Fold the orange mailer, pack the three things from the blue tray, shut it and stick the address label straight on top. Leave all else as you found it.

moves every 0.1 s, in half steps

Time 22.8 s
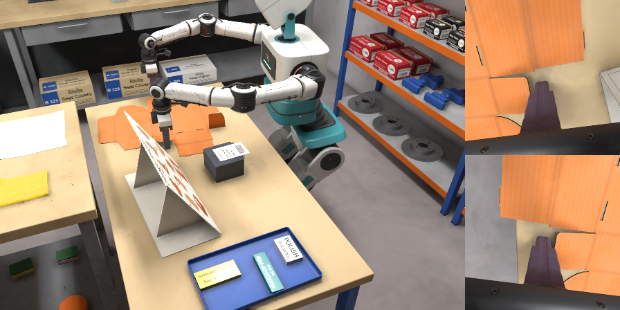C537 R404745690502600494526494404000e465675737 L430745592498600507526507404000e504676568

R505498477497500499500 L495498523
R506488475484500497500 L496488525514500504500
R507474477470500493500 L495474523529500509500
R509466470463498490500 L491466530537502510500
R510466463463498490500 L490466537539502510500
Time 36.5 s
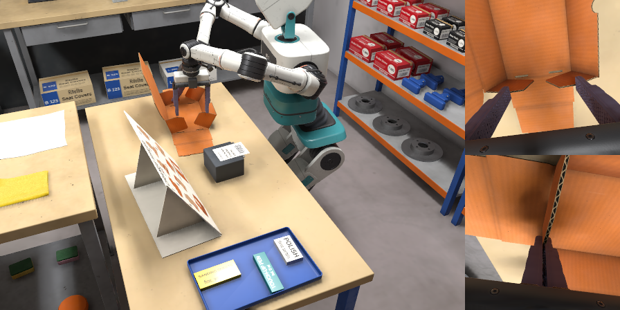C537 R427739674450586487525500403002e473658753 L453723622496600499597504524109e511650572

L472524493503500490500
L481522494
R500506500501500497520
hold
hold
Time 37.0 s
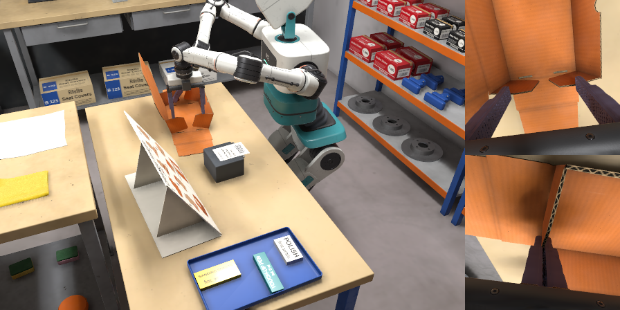C537 R427739674450586487525500403002e473658753 L450725621501600501597499524109e508653574

L499512498499500503500
R499506498
hold
R502500499 L502514499498500501478
R510500503501500497500 L504518501
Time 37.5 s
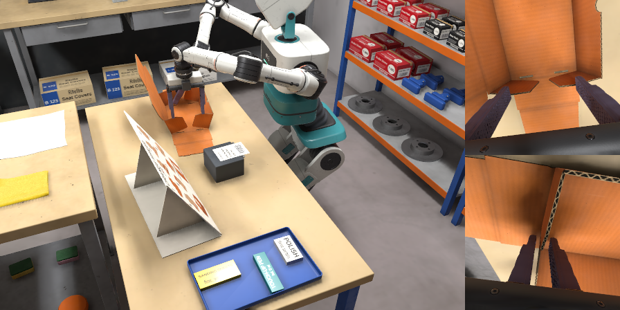C537 R428740674451587488525500403022e473658753 L449725621501600500597499524110e508653574

R517502507501500496500 L504522501498500501461
R523502505502500495500 L504526501
R523502505502502493500 L504526499501500502464
R518502504 L502522499501500502500
R512502504501500497500 L502518499
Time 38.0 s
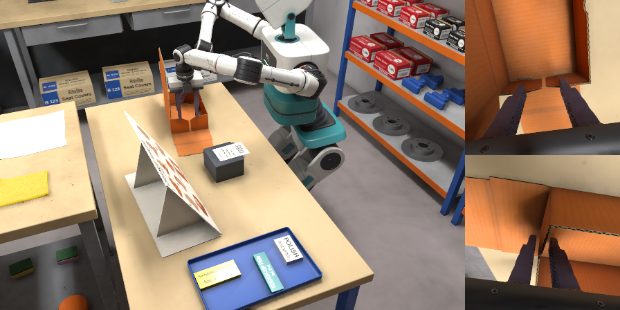C537 R434740676455589489524500403022e474658754 L450727621499600500597500524057e508654573

R507502502501500497500 L502520499
hold
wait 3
R498502501500500500478
hold
hold
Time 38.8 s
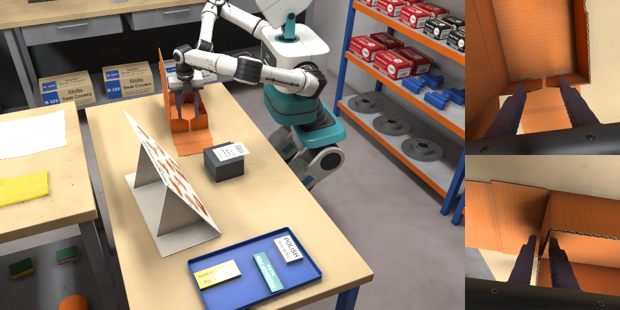C537 R434740676456589489524500403016e474658754 L450728621499600500597501524056e508654573

hold
hold
hold
L504480499
L503448497499506498491e511474507
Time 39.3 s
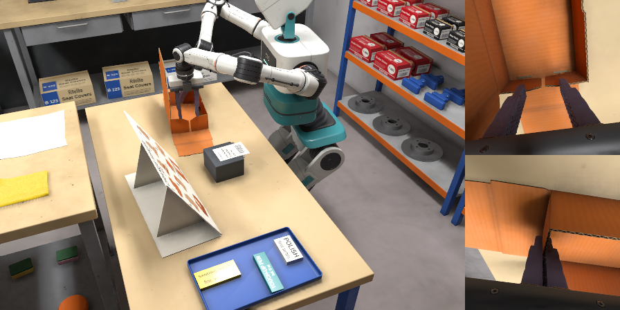C537 R434740676456589489525500403002e474658755 L450724621500600500597500524057e508653574

R500500500498500501500 L503448490496530506500
R500500500496500499500 L507476478491556511480
R500500500496500499500 L507494472489568512500
R500500500496500499500 L505496473489572512487
R500500500495500498500 L506496475489572512500
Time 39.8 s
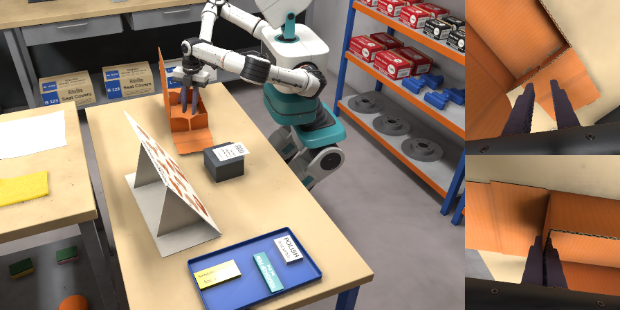C537 R434740676456589487525498403002e474658756 L451719616489599495596509475027e514650568

R498500501493500498500 L508496474487570513489e531502462
L508496474487570513500e533502461
R501500502496500499500 L508496474489570512492e536510456
R500500500496500499500 L509496470491572511500e541518452
R500500500493500498500 L512496462491570510493
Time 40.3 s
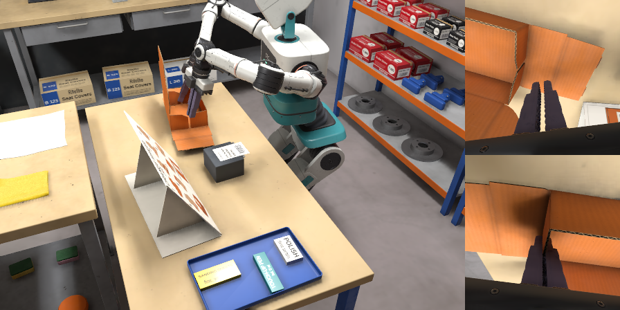C537 R434740676457589483524493403002e475659759 L454718607473596499551513415000e524653556

R500500500 L517498444496562508500
R500500500496500499500 L521504421501550502500
R500500500496500499500 L526508402507528496500
R500500500493500498500 L526514398512510492500
L521538413511504490500e550538468
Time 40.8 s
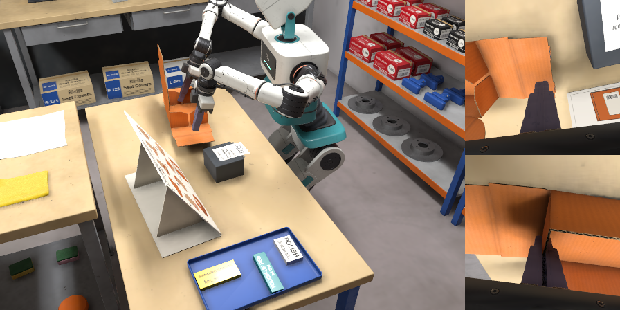C537 R434740677458588478525488404002e476661762 L460720584475596513523519405000e541664540

R500500500496500499500 L514568436509502490500e531536479
R498500501493500498500 L505594473e511534488
R499500503 L501602502e498530494
L499566509e492514501
L499522504e496502501
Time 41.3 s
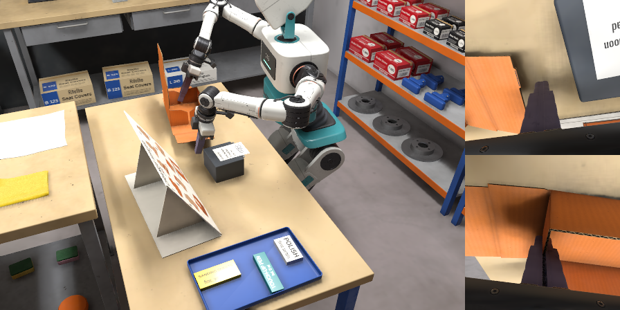C537 R434740677459588476525485404002e477662764 L461740579478596516523521405000e544672537

Le498500501
hold
hold
hold
hold
R501500497503500501500 L488502527525500506500
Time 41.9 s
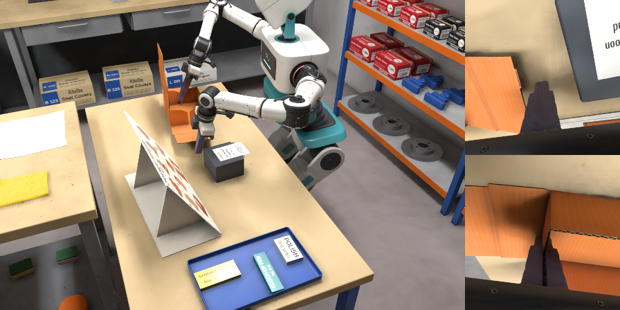C537 R434740677459588476525486404002e477662764 L461740580478596518523523405000e544672537

R501500497510500503500 L479496550546500510500
R501500496518502504500 L481474543534500507500
R502500493521500505500 L487450536512500504510
R502500493512500504500 L490444537496500501500
L491446537489500498540
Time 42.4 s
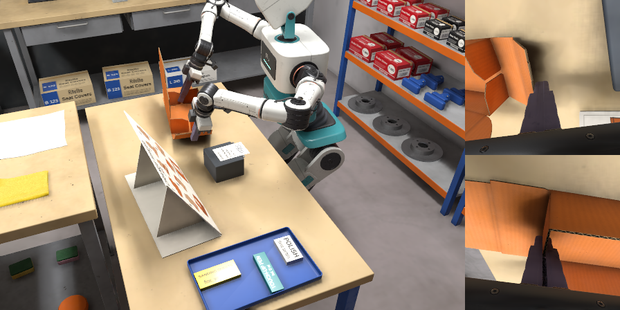C537 R434740676456589489525500403002e474658755 L457730590473590533522539411000e545673537

L493452534486500496500
L493460530488500496540e467462522
L492464532490500497540
L492466539490500497527
L492472549491502499500
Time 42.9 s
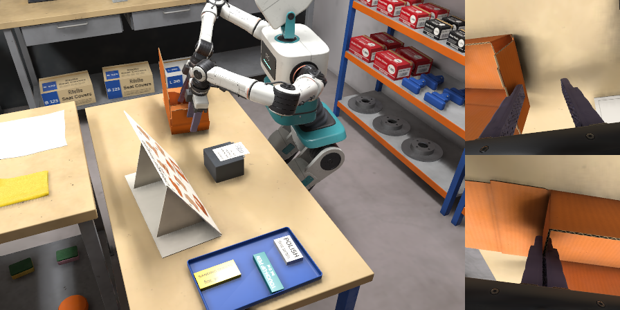C537 R434740676456589489525500403002e474658755 L455720600476594524523529407062e535664543

L492476556494502500500
L492478558496500499500
L492480558497500499500
L490492556e467478533
L487508553500500500500
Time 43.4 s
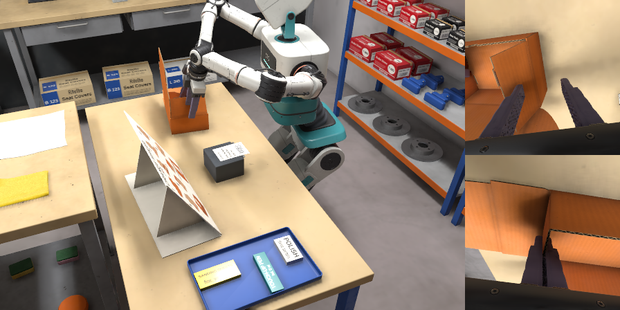C537 R434740676455589488525500403002e474658755 L452716615477595520523526406062e525658552

L489524548496500499500
L490534544493500498500
L490540539489500498500
L493544534486500496496
L495546523486500496500
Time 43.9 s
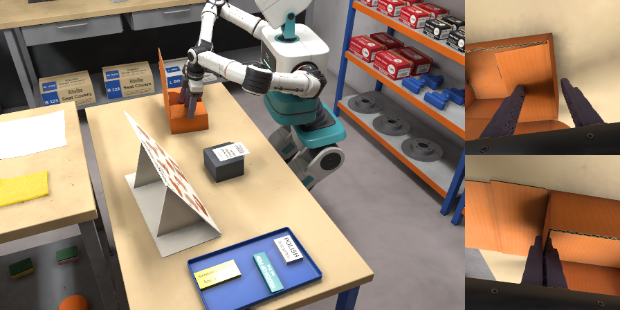C537 R434740676455589489525500403002e474658755 L450726626479597510524515404062e515656562

L498548511486500496484
L500544500486500496500
L501540491486500496470e486500520
L503536490489502498500
L502538495490502497500
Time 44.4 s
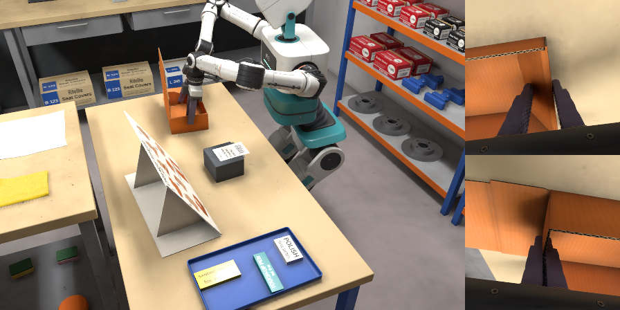C537 R434740676455589489525500403002e474658755 L450735624482598498524502403033e509656569

L501544497495500498503
L500546500497500499491
L501532497
L503516490502500499479
L501500485
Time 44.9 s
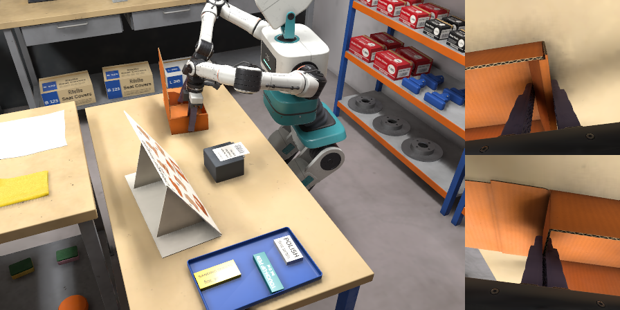C537 R434740676455589489525500403002e474658755 L450742623483599496525500403022e508659569

L504498486500500500490
L502500495498500501491
L501500497498500501492
L499500498498502501492
L499500498498502501492
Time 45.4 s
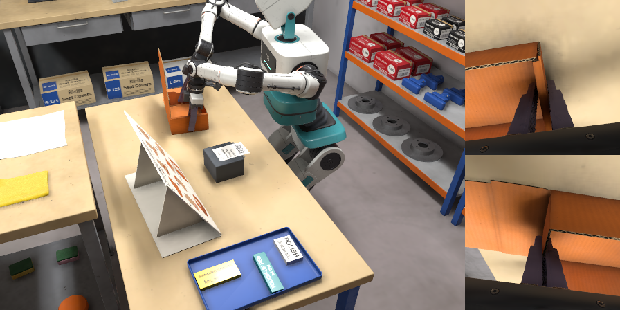C537 R434740676455589489525500403002e474658755 L451742622483598496524501403018e509659567

L499500498497500499482
hold
hold
hold
hold
hold
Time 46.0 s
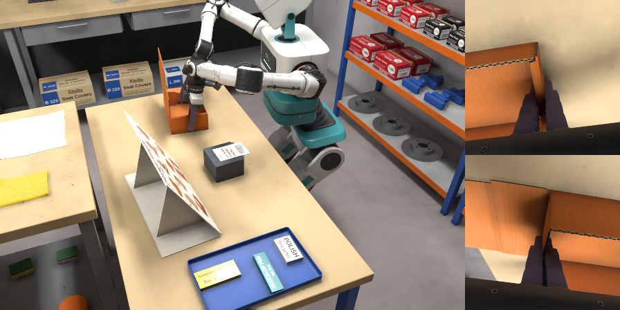C537 R434740676455589489525500403002e474658755 L451742621483598495524499403009e509659568

hold
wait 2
L501504502502500499507
L501508502
L501512502
L501516502
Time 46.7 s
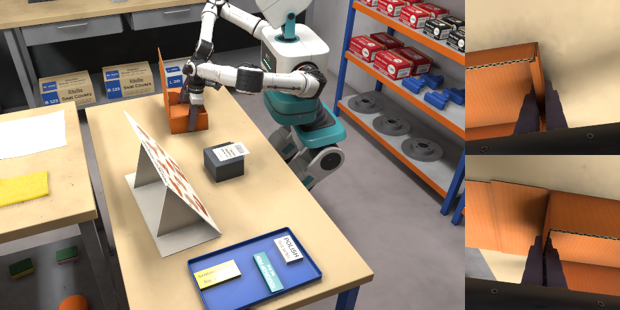C537 R434740676455589489525500403002e474658755 L451742621483598496524500403009e509659567

hold
L501516502
hold
hold
R499500498499500498522 L501514502500500500490
hold
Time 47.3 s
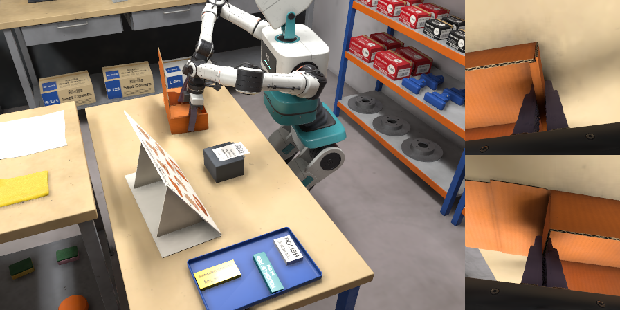C537 R434740676455589489525500403002e474658755 L451743621482598495524500403009e509660568

hold
hold
hold
hold
R499482503 L501512502
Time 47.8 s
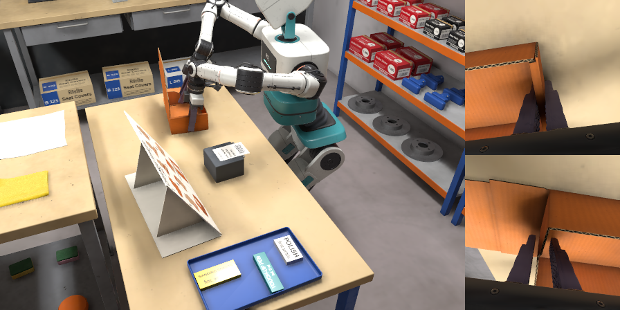C537 R434740676456589488525500403024e474658755 L451743621482598495524500403009e509660568

R499448503 L501508502
R500422500e521462505 L501506502
R500416500 L501504502
R496428520500500494485 L500502500502500499500
R493454560495500480500 L502502499504500501500
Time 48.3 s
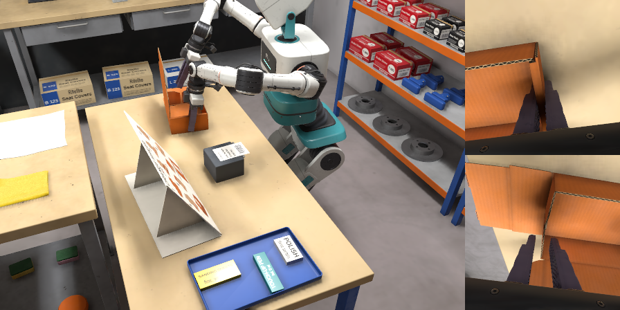C537 R434721680459590488525498403024e479651759 L451743621482598496524501403009e509660567

R490474588491500474476 L502502499506500500500
R486484596489498474500 L500502500507500502500
R484492594492498477500 L500502500507500502500
R480502596494498483500e531530553 L500502500507500502500
R477510594495498485500e531528547 L500502500507500502500
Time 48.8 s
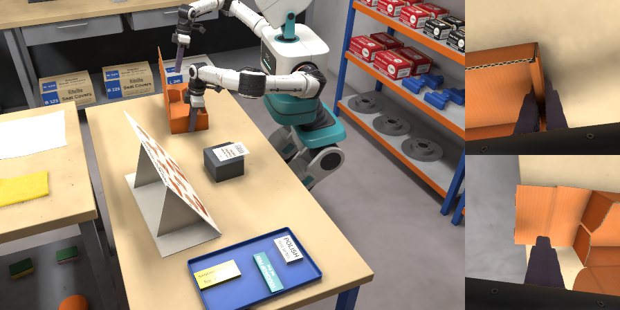C537 R429718706479596479525484404000e488660778 L451743621481598502524507403009e511661564

R476512595495498485500e525528536 L500502500507500502500
R480530579495498487500 L500502500509500501500
R488560553497500491500 L500502500507500502500
R493586523 L500502500507500502500
R498598501502500499500 L500502500507500502500
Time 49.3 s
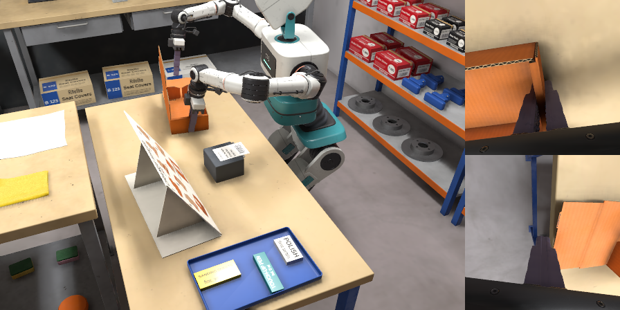C537 R426733721488596475524479405000e492669785 L451743621479597508524513404009e513663560

R501576491 L500502500506500500500
R501534496
hold
R500500500
hold
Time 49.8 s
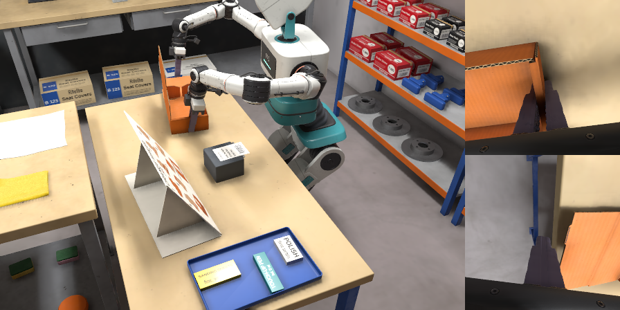C537 R426740719488596476524479405000e491672785 L451743621479597510524515404009e514663559

R500502483486500496500 L500502500497500499500
R502502457463500490500e505514509 L500502500493500498500e491486516
R504486450461500490500 L500502500486500496500
R505460460480500496500 L500502500479500495500
R508444461496500499510 L500502506482500496500
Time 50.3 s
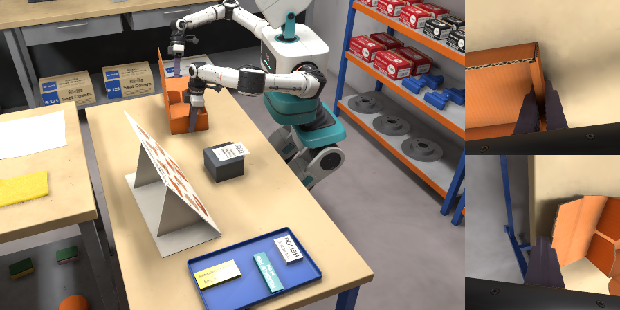C537 R427735710493589456522458412000e491674786 L451743621482598497524501403009e510660565

R508444461507500502500
R507448466512500504540
R507456470514500504500
R507464470513500502538
R509466465511500502500
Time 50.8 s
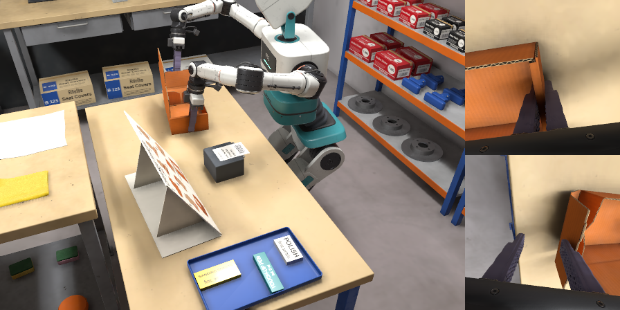C537 R429722702491593466523468408063e487666780 L451743621482598495525500403009e509659567

R513470458509500501500e485466469
R517474450507500502500e484466465
R517476445e484472465
R519476445503500501500 L499502503500500500500
R519484445503500501500
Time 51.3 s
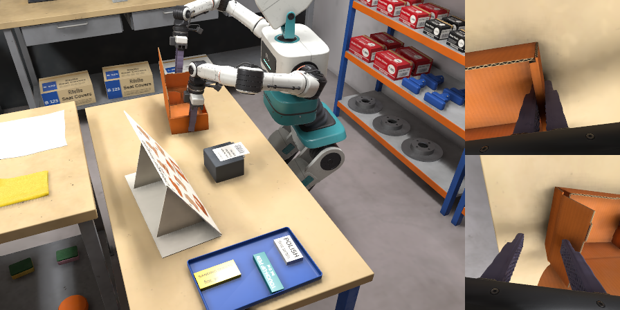C537 R434715688489595471523474406063e483658771 L451743621482598496524500403009e509659567

R515502446
R513518451502500499500
R510530456504500501500
R509538459509498501500
R510542463514498504500e481486450
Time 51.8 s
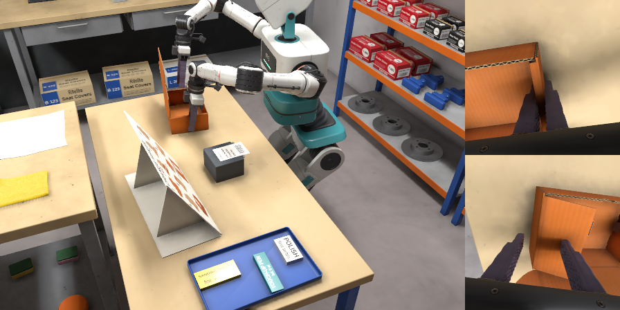C537 R437722675488597477524480405062e477656761 L451743621482598495524500403009e509659568

R507544470514500504496e482486449
R504546482514500504500
R501548496514500504483
R499544504514500504500
R497536510513500502473
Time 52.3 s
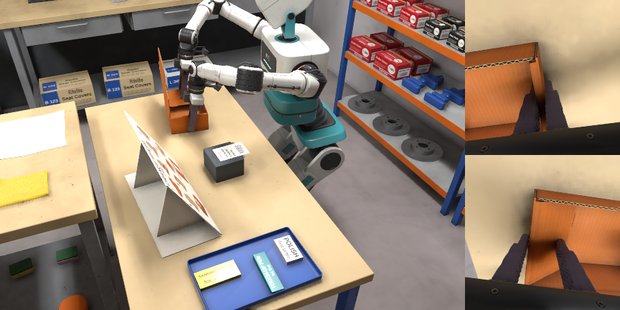C537 R437733673484598490524494403039e474654750 L451743621482598495524500403009e509659568

R498532511513500502500
R499538504509500501503
R501548502504500501500
R501540504500500500490
R498520507
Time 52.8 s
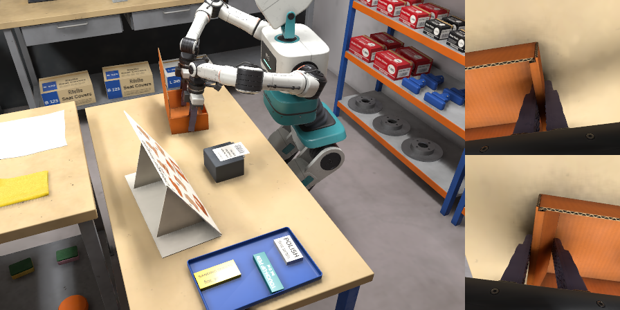C537 R438742674483598495524500403036e472656747 L451743622482598495524500403009e509659568

R496506512500500500479
R494498515 L499500498
R494496515503500501470
hold
R499500498 L500502500
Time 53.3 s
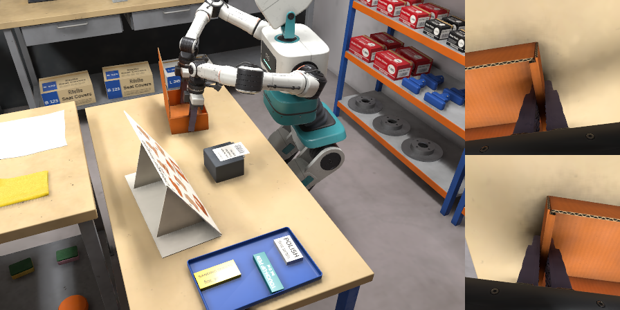C537 R437742677483598496524500403009e472657749 L451743621482598495524500403009e509659568

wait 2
R499504498500500500507
R500508500
R500514500
R500518500
hold
R500516500497500499507
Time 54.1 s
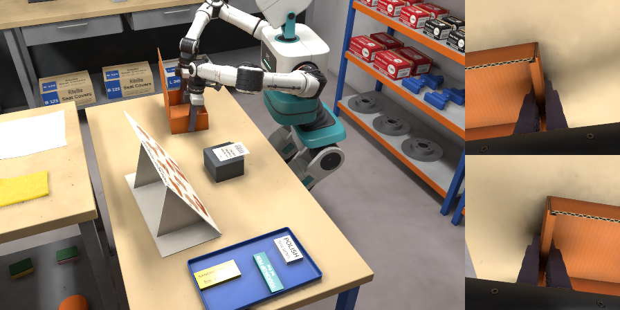C537 R437742677483598496524501403009e472657748 L451743621482598495524500403009e509659568

hold
hold
hold
R532504489500510500500e504484488 L514498485500510500500
R562498477500518500500 L526496470500518500500
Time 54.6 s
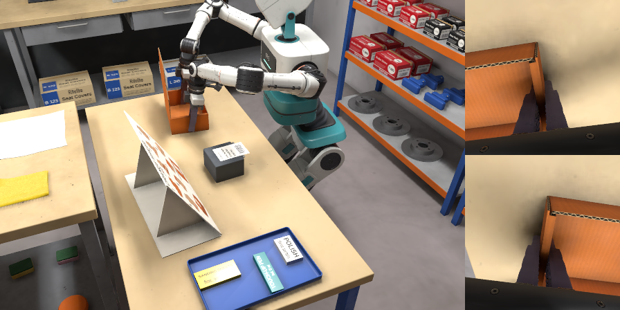C537 R439743676482598496522500402009e472656748 L452743620482598496522500402009e510659566

R567498473500518500500 L527496467500520500500
R552498478500516500500 L521498476500516500500
R547500482499514498500 L519500481499514498500
R548498479499514498500 L521498480500514500500
R552498478500514500500 L522498478500516500500
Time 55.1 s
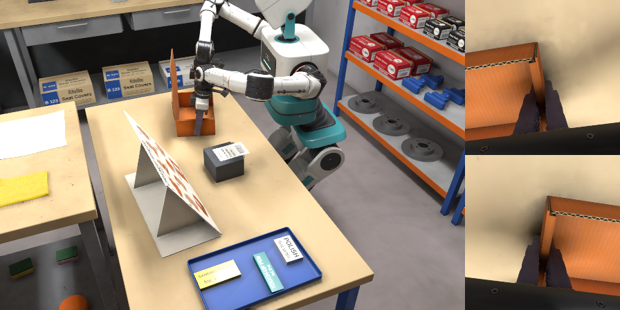C537 R454743670482598499506500400009e473651742 L459742613482598499506500400009e518660557

R555500475500516500500 L522500478500516500500
R555500475499516498500e504480463 L522500478500516500500
R555500475499516498500 L522500478500516500500
R553500475500516500500 L521500480500516500500
R549500477500514500500 L521500482500514500500
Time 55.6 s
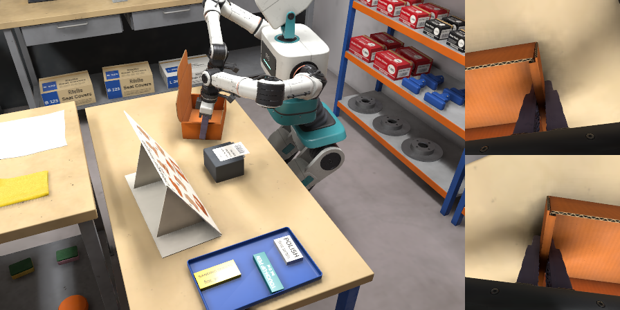C537 R469743664482598502490500400009e474647731 L465742607482598502490500400009e525662550

R547500476497512499500 L519500483500514500500
R543500477497512499500 L518500483500512500500
R527500486500508500500 L510500492500508500500
R509498495500502500515 L504500499500502500515
hold
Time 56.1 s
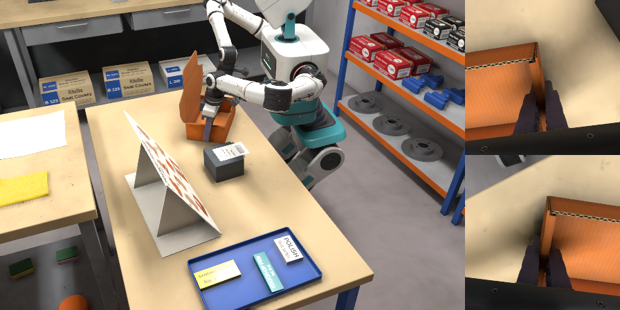C537 R478743660482598503482500402009e475645724 L468742603482598503482500402009e530663546

hold
hold
hold
hold
R500492500 L499492498
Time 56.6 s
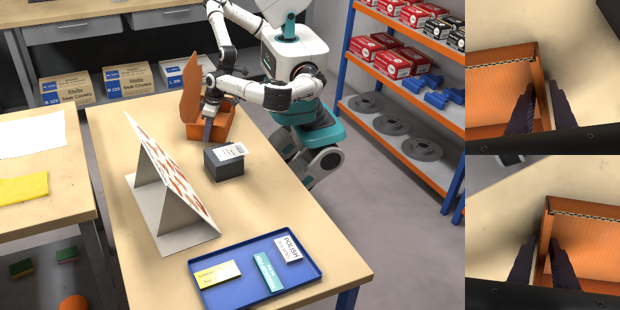C537 R478743660482598503482500402024e475645724 L468742603482598503482500402024e530663546

R500450500 L497452499e506476506
R501404502 L498408501499500498500e512456511
R502386512501498497500 L506388506
R501392527501494496503e527470554 L514390510501494496503
R500420561501482491500e519490586 L535402522501484491500
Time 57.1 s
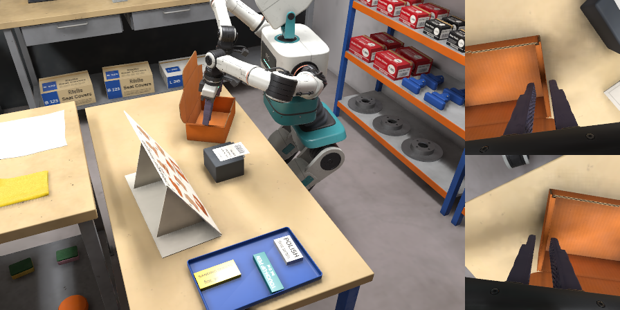C537 R478720662483599502484500401024e481637734 L469719604483599503484500401024e533654548

R499452596502472487504e512518614 L559414537500474487504
R499470614501468485500e514536626 L571424546499468485500
R499476619501466485500e523546623 L576430548500464483500
R500478618504466486500e531550614 L579432547500464483500
R500480610504468486500e535548596 L574436544501466485500
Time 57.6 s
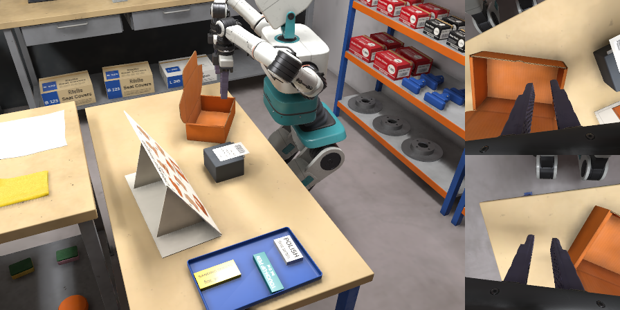C537 R478709692496600499514500401028e487647767 L488698616495600500513501401028e536640556

R500486568503480490500 L546460529501480489500
R500496523 L516488509500494494503
R499502503
hold
hold
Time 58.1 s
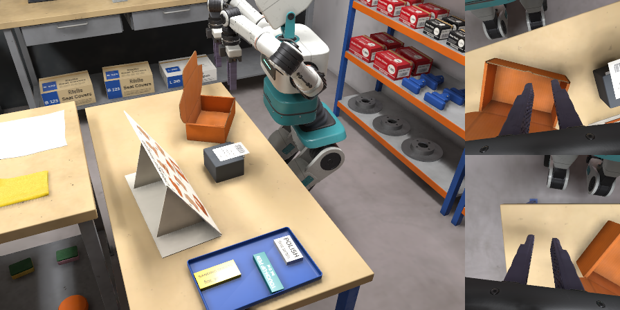C537 R478708700500600500523500403028e490651774 L494693619500600500522500402031e537637559

R500500500500500500500
hold
hold
L500498500
R500492500e500494500 L500492500e503490501
R500478500e500480500 L500478500e503476501
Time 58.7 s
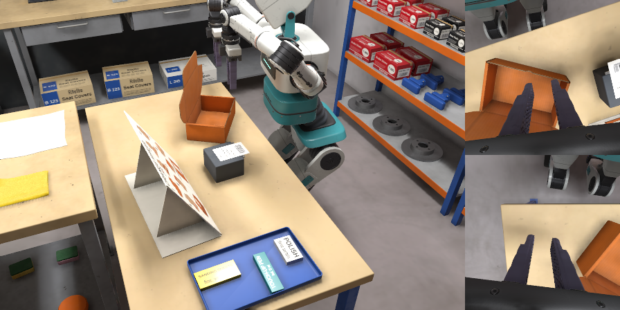C537 R478706700500600500523500403028e490650774 L494691619500600500522500402031e537636559

R500464500e500466500 L500464500e500464500
R500454500e500458500 L500454500e500458500
R500452500e500456500 L500450500e501456502
R500454500e500456500 L500454500e501458502
R500458500e500458500 L500460500e500460500
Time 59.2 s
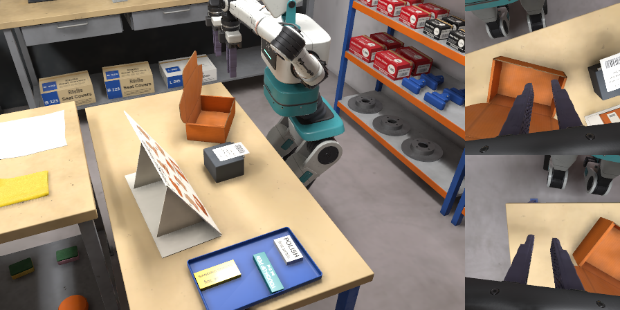C537 R478694700500600500523500403028e490639774 L494679619500600500522500402031e537625559

R500460500e500460500 L500460500e500460500
R500462500e500462500 L500462500e500460500
R500464500e500462500 L500462500e500462500
R500464500e500462500 L500464500e499462498
R500464500e500462500 L500464500e499462498
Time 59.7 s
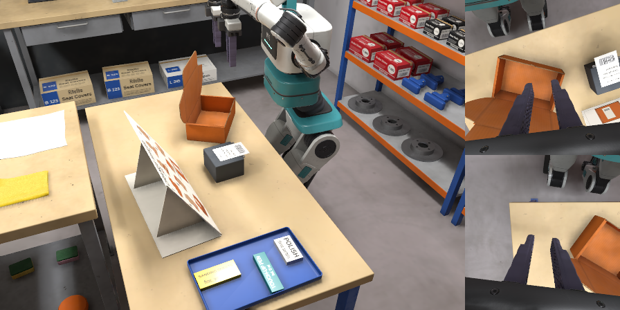C537 R478683700500600500523500403028e490628774 L494668619500600500522500402031e537614559

R500472500e499464503 L500472500e499464498
R500486500e499478503 L500486500e499476498
Le499492498
hold
hold
hold
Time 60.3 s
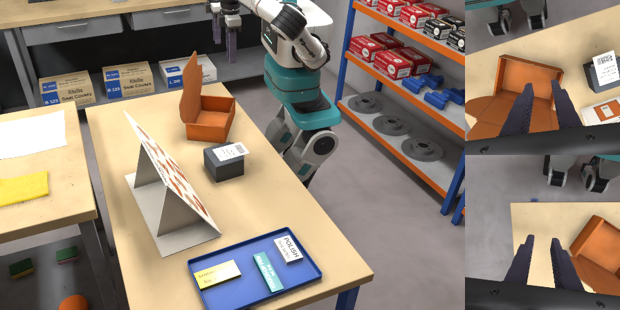C537 R478680700500600500523500403028e489623774 L494665619500600500522500402031e537609559

B499500499
B499500495
B500500488
B500500479
B499500471
